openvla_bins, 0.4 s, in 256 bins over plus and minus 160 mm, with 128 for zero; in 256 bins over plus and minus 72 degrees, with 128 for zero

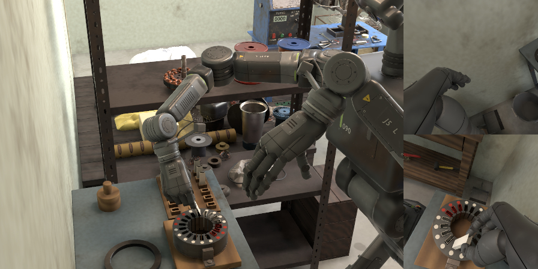R -25 181 1375, 30 70 65, 12 65 -75, 5, tips 15 33 124, 16 61 125, 6 45 62, -10 42 56, -22 41 51. L 137 82 918, 0 86 50, 94 -17 29, 96, tips 15 12 123, 21 -106 124, 4 -106 125, -13 -107 122, -28 -104 102. Camera 964, 0 -86 -50

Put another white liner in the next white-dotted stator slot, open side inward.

131 129 131 120 124 140 0 128 128 128 128 128 128 128 128 128 128 128 128 128 128 128 128 128 128 128 128 128 255 128 128 128 128 128 128 128 128 128 128 128 128 128 128 128
